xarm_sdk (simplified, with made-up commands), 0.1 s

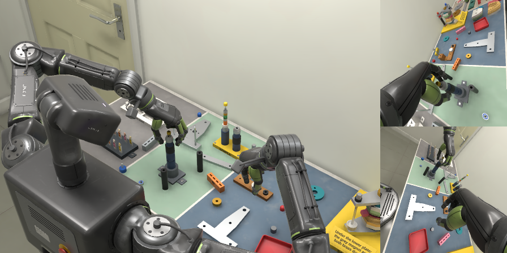R 373 -230 1006, 0 0 -100, 46 89 0, 15, tips 15 25 125, 15 68 126, 6 43 74, -10 40 66, -21 39 60. L 428 98 949, 0 -1 -100, -62 78 0, 33, tips 15 -23 124, 24 -71 125, 6 -71 125, -10 -40 66, -22 -39 59. Base. Camera -405 -712 1926, 59 51 -62, 63 -77 -3
right.set_servo_cartesian([373.3, -230.0, 1005.7, -179.9, 0.1, 152.6])
right.set_gripper_position(136)
right.move_thumb(14.7, 25.2, 124.7)
right.move_index(15.2, 67.7, 125.7)
right.move_middle(6.2, 43.5, 74.2)
right.move_ring(-9.7, 40.1, 66.1)
right.move_little(-21.2, 39.0, 59.7)
left.set_servo_cartesian([428.0, 97.5, 948.5, -179.8, -0.2, -141.6])
left.set_gripper_position(296)
left.move_thumb(14.9, -22.8, 123.9)
left.move_index(23.8, -71.3, 125.5)
left.move_middle(5.9, -71.2, 124.9)
left.move_ring(-10.1, -40.5, 65.8)
left.move_little(-21.6, -39.3, 59.2)
base.move(0.0, 0.0, 0.0)

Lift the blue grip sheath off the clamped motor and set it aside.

right.set_servo_cartesian([373.5, -229.8, 1005.9, -179.9, 0.1, 152.6])
right.set_gripper_position(139)
right.move_thumb(14.7, 25.8, 124.9)
right.move_index(15.0, 68.2, 125.8)
right.move_middle(6.0, 43.3, 73.4)
right.move_little(-20.7, 38.6, 59.3)
left.set_servo_cartesian([428.4, 99.3, 947.5, -180.0, 0.0, -160.2])
left.set_gripper_position(295)
left.move_thumb(15.0, -22.0, 123.9)
left.move_index(23.8, -71.1, 125.4)
left.move_middle(5.9, -71.1, 124.9)
left.move_ring(-10.2, -40.5, 65.4)
left.move_little(-21.1, -39.3, 59.0)
